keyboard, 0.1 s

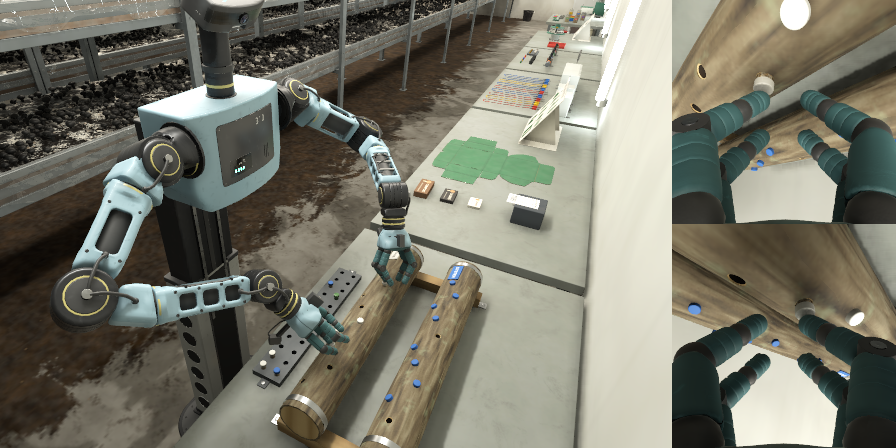R 21 737 656, 70 71 4, -26 21 94, 23, tips 19 -20 131, 19 19 130, -19 20 131, -19 -20 131. L 176 741 869, 6 89 -44, 95 8 30, 22, tips 18 20 131, 19 -18 129, -19 -20 131, -19 20 131. Base. Camera 898, 2 55 83, 100 -3 0

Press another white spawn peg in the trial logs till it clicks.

L> w1 z2
